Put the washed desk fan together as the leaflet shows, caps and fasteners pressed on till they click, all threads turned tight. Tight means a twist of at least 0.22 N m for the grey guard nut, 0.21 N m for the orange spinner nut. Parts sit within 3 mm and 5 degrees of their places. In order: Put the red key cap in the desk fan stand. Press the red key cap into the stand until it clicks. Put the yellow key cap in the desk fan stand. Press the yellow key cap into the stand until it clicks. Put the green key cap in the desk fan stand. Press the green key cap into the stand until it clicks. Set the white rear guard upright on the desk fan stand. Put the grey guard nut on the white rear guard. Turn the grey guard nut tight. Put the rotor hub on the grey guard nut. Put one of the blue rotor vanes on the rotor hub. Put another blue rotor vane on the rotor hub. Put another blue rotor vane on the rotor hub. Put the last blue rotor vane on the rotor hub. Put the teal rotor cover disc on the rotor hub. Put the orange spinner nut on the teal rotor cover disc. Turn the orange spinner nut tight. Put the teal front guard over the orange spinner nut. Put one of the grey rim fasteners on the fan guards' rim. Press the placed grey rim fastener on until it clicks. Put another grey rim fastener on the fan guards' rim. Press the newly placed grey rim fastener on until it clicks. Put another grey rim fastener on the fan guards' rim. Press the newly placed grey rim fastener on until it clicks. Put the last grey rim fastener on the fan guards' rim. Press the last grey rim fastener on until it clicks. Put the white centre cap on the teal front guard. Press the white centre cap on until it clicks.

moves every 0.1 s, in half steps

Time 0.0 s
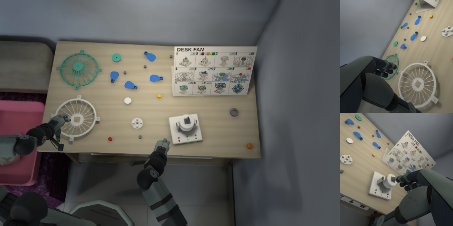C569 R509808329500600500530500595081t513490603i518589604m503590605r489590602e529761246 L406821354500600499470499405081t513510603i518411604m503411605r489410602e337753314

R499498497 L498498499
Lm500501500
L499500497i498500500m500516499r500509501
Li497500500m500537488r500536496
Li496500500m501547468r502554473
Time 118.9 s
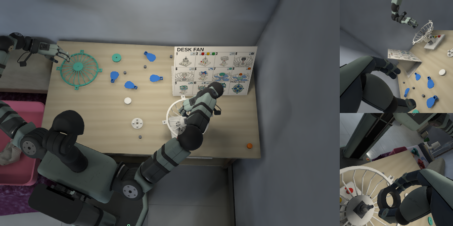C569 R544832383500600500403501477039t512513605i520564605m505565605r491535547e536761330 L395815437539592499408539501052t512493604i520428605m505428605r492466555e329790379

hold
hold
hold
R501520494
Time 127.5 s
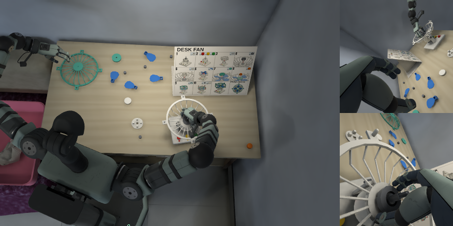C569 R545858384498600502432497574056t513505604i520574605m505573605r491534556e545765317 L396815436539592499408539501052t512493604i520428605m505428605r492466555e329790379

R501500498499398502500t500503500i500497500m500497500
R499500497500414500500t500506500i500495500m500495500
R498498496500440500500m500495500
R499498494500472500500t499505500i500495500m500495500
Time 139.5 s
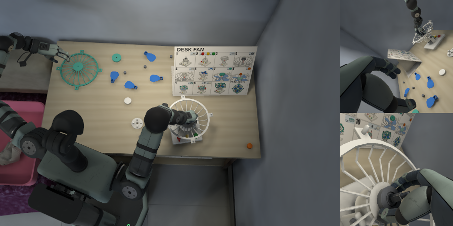C569 R544858384503600501591497542039t513513605i520565605m505565606r491535549e504751343 L395815437539592499408539501052t512493604i520428605m505428605r492466555e329790379

R502498497501598498500m500490497r500501498
R502498497501578498500
R500496496501548498500
R499496497500520500500
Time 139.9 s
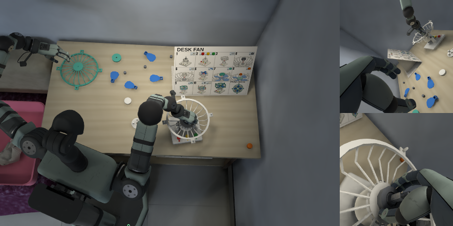C569 R545858384503600500597497477039t513513605i520565605m506565606r491536547e500757351 L396815437539592499408539501052t512493604i520428605m505428605r492466555e329790378

hold
hold
hold
hold
R499492497t499509499i500496500m500494499
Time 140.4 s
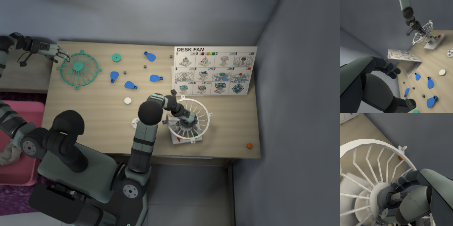C569 R544858384503600499597497475039t513513605i520565605m506565606r491536547e500758351 L396815436539592499408539501052t512493604i520428605m505428605r492466555e329790378

R499488497499496497500t500501500i500499500m500499500
R499490497499476497500t500499500i500501500m500501500
R500492496500450500500
R500496496501422503500t500499500i500501500m500501500
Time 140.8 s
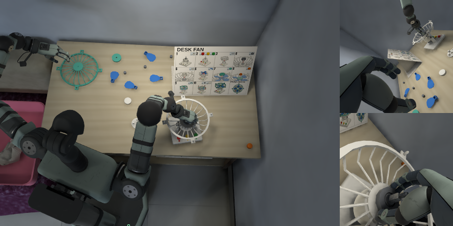C569 R544857384504600499599496487043t513511605i520567605m506566606r491536547e499755349 L395815436539592499408539501052t512493604i520428605m505428605r492466555e329790378

R500500496501402503500m500501500
R502502497502396501500t500496500i500504500m500504500
R502502497502398501500t500493500i500507500m500508499r500499503
R499502497501404503500t500495500m500508499r500498505e588490430
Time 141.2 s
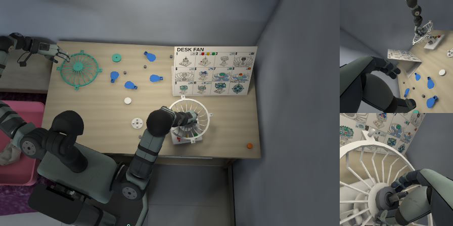C569 R544857384503600502579497561050t513507605i520570605m506571606r491535547e511748337 L396815436539592499408539501052t512493604i520428605m505428605r492466555e329790379

R499500497501408503500m500504499r500498506
R501498498502406501500r500499505
R501498498502400501500m500499500
R501498498502396501500r500500502
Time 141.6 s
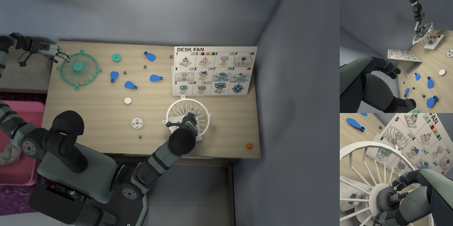C569 R544857384501600503522497597057t513505605i520574605m506575605r491533554e529750322 L396815436539592499408539501052t512493604i520428605m505428605r492466555e329790379

R503498499502392501500
R503500499501390503500
R501500498499390502500
R501500498500390500500
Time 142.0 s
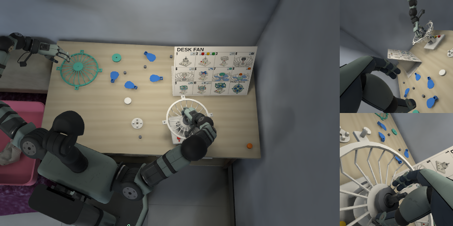C569 R545857384498600503446496584057t513505605i520574605m506574605r491533555e539759321 L396815436539592499408539501052t512493604i520428605m505428605r492466555e329790379

R501500498502390501500
R500500496499398502500
R500500496499414502500
R500500496500438500500
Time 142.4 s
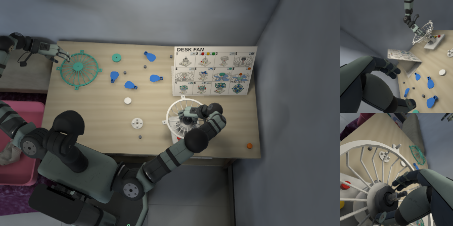C569 R545857384496600501404496526057t513505605i520574605m506574605r491533555e542772331 L396815436539592499408539501052t512493604i520428605m505428605r492466555e329790379

R500504496500470500500
R498506496t500502500i500497500m500497500
Rt500504500i500495500m500495500
R499500497500508500500i500495500m500495500
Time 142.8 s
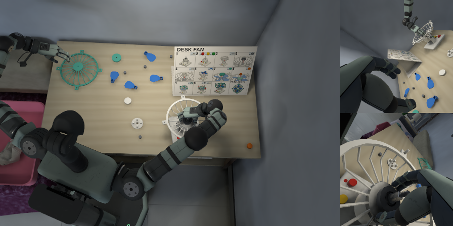C569 R545858384496600500401496513053t513506605i520571605m506572605r491533555e542775333 L396815436539592499408539501052t512493604i520428605m505428605r492466555e329790378

R501500498500524500500t500504500i500495500m500495500
R499500497500548500500t500504500i500495500m500495500
R498498496500580500500t500504500i500495500m500495500
R498498496500602500500t500504500i500495500m500495500
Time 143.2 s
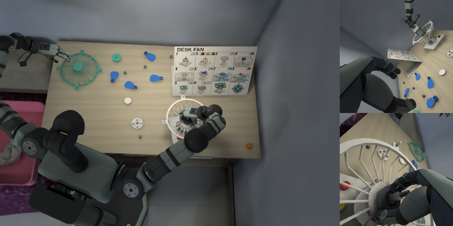C569 R545858384497600501411496546043t513510605i520565605m506566605r491533555e541768329 L396815436539592499408539501052t512493604i520428605m505428605r492466555e329790378

R498498496500612500500t500499500i500495500m500501500
R498498496498614499500t501504500i499498500m500499500
R498498496498612499500t503511499i499497499m500496499r500501498
R499500497499612497500t503517498i499494499m500493498r500500497e464458490
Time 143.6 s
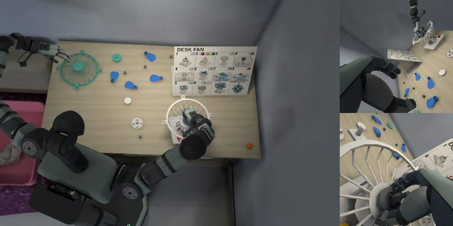C569 R545858384498600503473497596042t511510605i520564605m506565605r491534555e537756320 L396815436539592499408539501052t512493604i520428605m505428605r492466555e329790379

R499500497499610497500
R499498497499606497500t503516498i499492499m499492498r500500498e438468539
R499498497499600497500r500500498
R499498497501594498500r500500498
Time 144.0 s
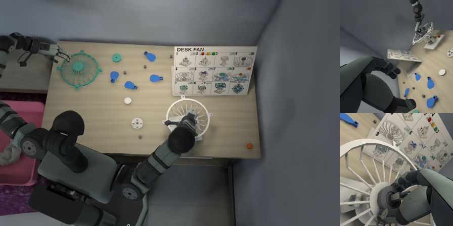C569 R545858384501600503548497588040t513512605i520564605m505565605r491534551e524749326 L396815436539592499408539501052t512493604i520428605m505428605r492466555e329790379

R499498497501592498500
R501498498499594497500i499491498r500501498
R501498498499598497500
R501498498501604498500t500513498i499492499r500501498
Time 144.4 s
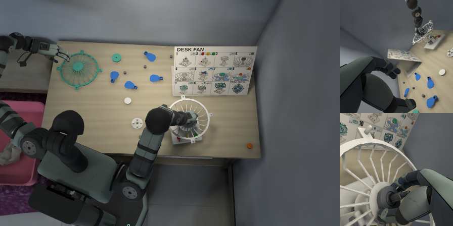C569 R544858384503600501592497538040t513512605i520564605m505565605r491535549e505751342 L395815436539592499408539501052t512493604i520428605m505428605r492466555e329790379

R501498498501604498500t499510498i499493499m501494499r500501498
R501496498501590498500t500511498
R499496497501566498500t500513498i499493499r500501499
R499496497500534500500t501513499
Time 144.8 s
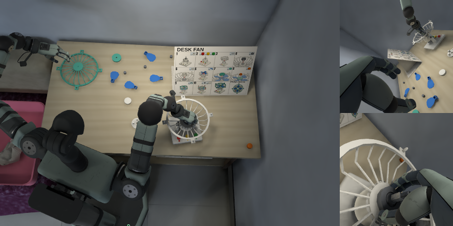C569 R544858384504600499597496475041t512511604i520564605m506565605r491536547e500758351 L396815437539592499408539501052t512493604i520428605m505428605r492466555e329790379

Rt502511499i499494499
hold
hold
hold
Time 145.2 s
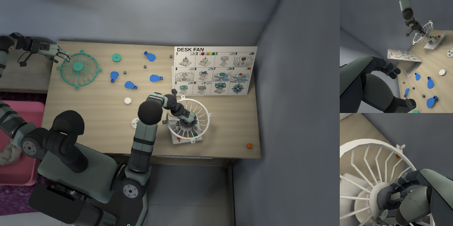C569 R544858384503600499596496471041t512511604i520564605m506565606r491536547e499758352 L396815436539592499408539501052t512493604i520428605m505428605r492466555e329790378

hold
hold
R499494497
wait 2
R499490497t501507499i499496499m500496499
R499486497503496499500t500501500i500499500m500499500
R499488497503476499500t500499500i500501500m500501500
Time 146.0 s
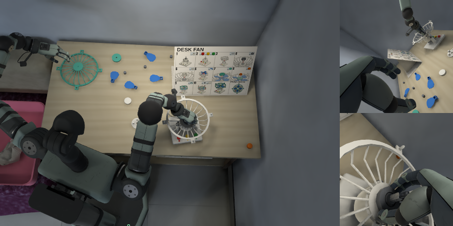C569 R544857384503600499596496472042t513510604i520564605m506565606r491536547e499757351 L396815436539592499408539501052t512493604i520428605m505428605r492466555e329790378

R500494496500450500500
R501500494499420502500t500498500i500502500m500501500
R502502497499400502500t500498500i500502500m500502500e542466451
R502502497501394503500t500495500i500505500m500505500
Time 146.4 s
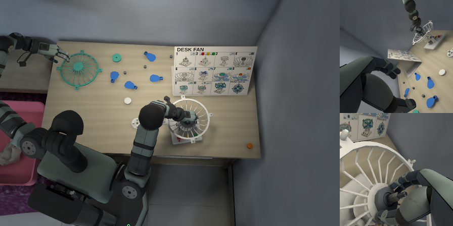C569 R544856384503600501597497525044t512509604i520566605m506566606r491536547e503751343 L395815436539592499408539501052t512493604i520428605m505428605r492466555e329790379

R502502497501394503500t500494500i500508500m500508500r500499503e573476435
R500500496502400501500t500496500r500499504e562484442
R499498497502404501500t500499500m500503500r500499504
R500498500502406501500r500499505e587512436
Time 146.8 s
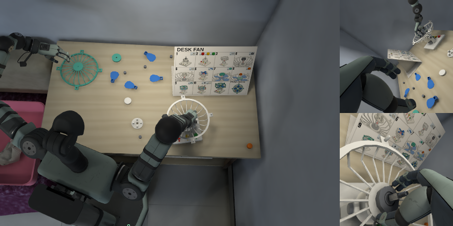C569 R544856384502600503556497583056t512505605i520573605m506574606r491535551e518747330 L396815436539592499408539501052t512493604i520428605m505428605r492466555e329790379

R503498499501402503500r500499504
R503500499501398503500r500499503
R503500499501392503500r500500502
R501500498502390501500
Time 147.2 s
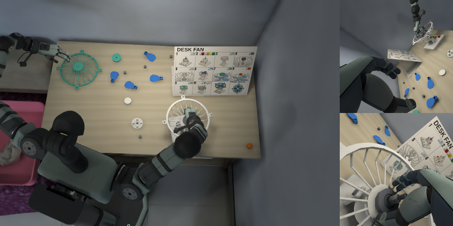C569 R544856384499600503486497599056t512505605i520574605m506574606r491534555e533754321 L396815436539592499408539501052t512493604i520428605m505428605r492466555e329790379

R501498498502388501500
R502498497502388501500
R502498497500390500500
R502500497499396502500
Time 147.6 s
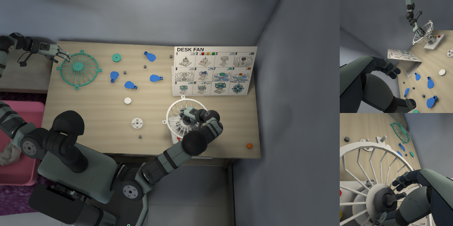C569 R545856384497600502418496557056t512505605i520574605m506574606r491534555e540765327 L396815436539592499408539501052t512493604i520428605m505428605r492466555e329790379

R499500497499412502500
R500502496499438502500
R498504496500470500500
R498506496t500503500i499497500m500497500
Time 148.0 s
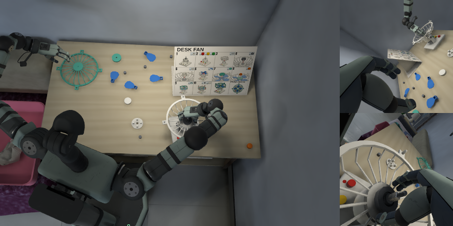C569 R545857384496600500401496514056t512505605i520574605m506574606r491534556e542775334 L396815436539592499408539501052t512493604i520428605m505428605r492466555e329790378

Rt500505500i499495500m500495500
R499502497500510500500i500495500m500495499
R501500498500526500500t500504500i500495500m500495499
R499498497500548500500t500504500i500495500m500495500
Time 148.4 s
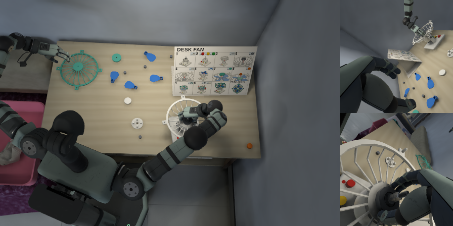C569 R545858384496600500402496522046t512509605i520568605m506568605r491534556e542773333 L396815436539592499408539501052t512493604i520428605m505428605r492466555e329790378

R498498496500580500500t500504500i500495500m500495500
R498498496500604500500t501499500i500495500m500495500
R498498496498616499500i500500499m500495500
R498498496498618499500t502505500i500499500m500499500
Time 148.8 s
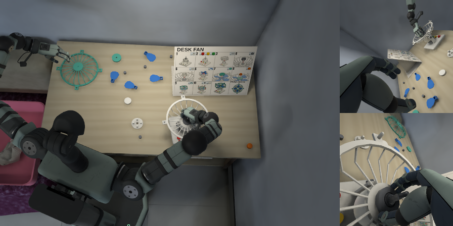C569 R544858384497600502438496579043t511508604i520564605m506563605r491534556e538761325 L396815436539592499408539501052t512493604i520428605m505428605r492466555e329790378

R500498496499616497500t502511499i499496500m499497499r500500498
R502500497499612497500t501516498i499493499m499494498
R502500497499608497500m499492497r500500497e446462519
R502500497499602497500t501514498i499491498m500489497
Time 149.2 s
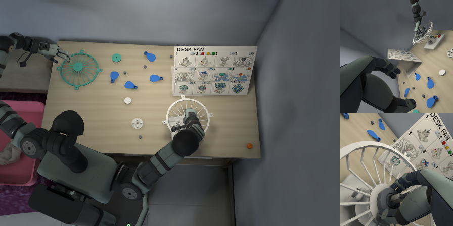C569 R544857384499600503516497599040t512512604i520565605m505565605r491534553e529751323 L395815436539592499408539501052t512493604i520428605m505428605r492466555e329790379

R501500494499598497500r500500498
R501500494499594497500i499490499r500500498
R501500494501596498500r500500498
R500500496501598498500
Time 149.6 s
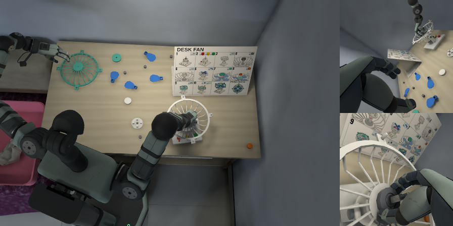C569 R544857384502600503576497565039t513512604i520564605m506564605r491534551e510748337 L395815437539592499408539501052t512493604i520428605m505428605r492466555e329790379

R500500496498602499500t500513498r500501498
R500500496498610499500
R500498496498610499500
R498498496498596499500i499492499m499491498r500501498
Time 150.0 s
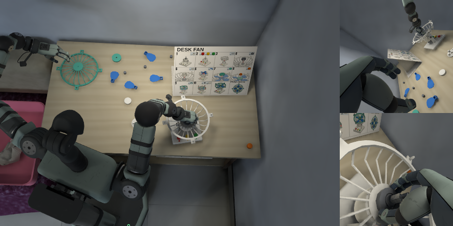C569 R545858384504600500600496494039t513512604i520564605m506564605r491535549e497755349 L396815437539592499408539501052t512493604i520428605m505428605r492466555e329790378

R495498497500570500500
R495498497500538500500
R495498497
hold
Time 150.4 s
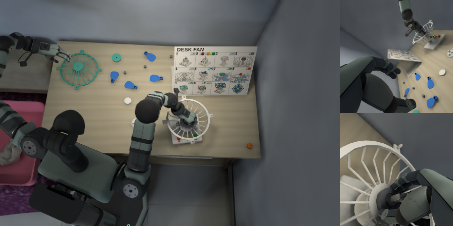C569 R545858384504600499593496462040t512512604i520564606m506564606r491536547e497759353 L396815436539592499408539501052t512493604i520428605m505428605r492466555e329790378

hold
hold
R499498497500500500500
hold
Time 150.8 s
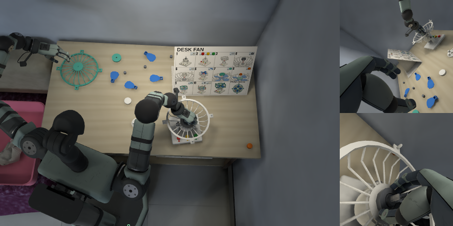C569 R545858384505600499592495462039t512512604i520564606m506564606r491536547e496759353 L396815436539592499408539501052t512493604i520428605m505428605r492466555e329790378

R499498497
hold
Rt499513498
Rt500506500i500496500m500496499
Rt501500500i500501500m500501500
Rt500499500
Ri500501500m500501500
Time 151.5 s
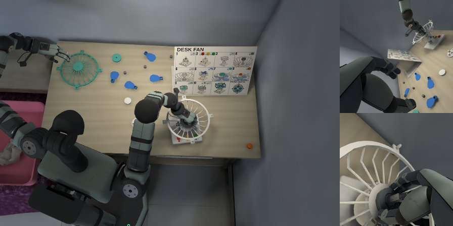C569 R545857384505600499592495462042t513511604i520566606m506566606r491536547e496759353 L395815436539592499408539501052t512493604i520428605m505428605r492466555e329790378

Rt499499500i500501500
Rt500498500i500501500m500501500
Rt500495500i500506500m500506500r500500501
Rt500494500i500508500m500510499r500499504
Rt500496500i500506499m499507499
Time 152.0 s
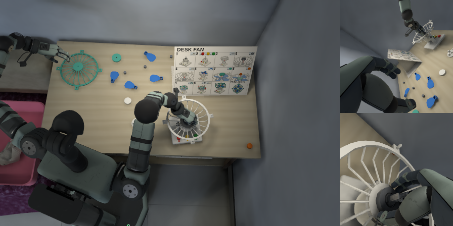C569 R545857384504600499592496462049t512508604i520570606m506570606r491536548e496759353 L396815436539592499408539501052t512493604i520428605m505428605r492466555e329790379

Rm499502499r500499505
R499498497r500499504
R495496497501500503500m500499500r500499504
R495494497500484504500
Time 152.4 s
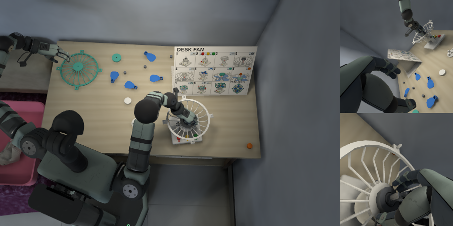C569 R544857384504600499592496462057t512505604i520574605m505574605r491534554e496759353 L396815436539592499408539501052t512493604i520428605m505428605r492466555e329790379

R499496497498458503500
R502498497499428502500
R501500494502404501500
R500500496501392503500
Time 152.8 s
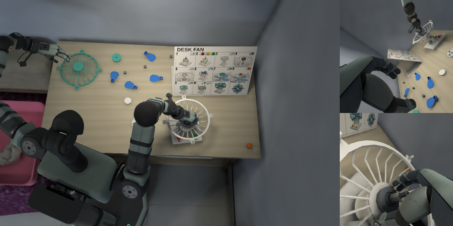C569 R544857384503600500600497509057t512505604i520574605m505574605r491534555e498752347 L395815436539592499408539501052t512493604i520428605m505428605r492466555e329790379

R500500496501392503500
R501500498502398501500
R501500498502404501500e575488443
R501500498502406501500e579500445
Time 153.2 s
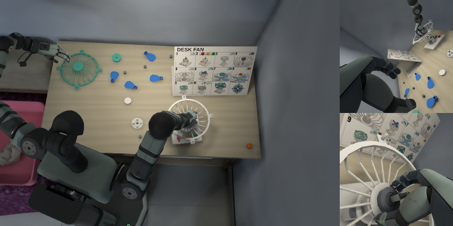C569 R544857384502600501573498569057t512505604i520574605m505574605r491534555e512747335 L396815436539592499408539501052t512493604i520428605m505428605r492466555e329790379

R500498500501404503500
R500498500501402503500
R502498497502396501500
R502500497502388501500e571544473
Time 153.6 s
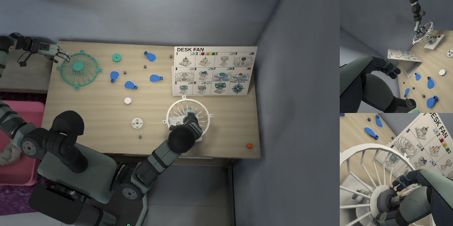C569 R544857384500600502502498600057t512505604i520574605m505574605r491534555e529751324 L396815436539592499408539501052t512493604i520428605m505428605r492466555e329790379

R503500499501384503500
R503500499499384502500
R501498498500396500500
R500498496502416501500
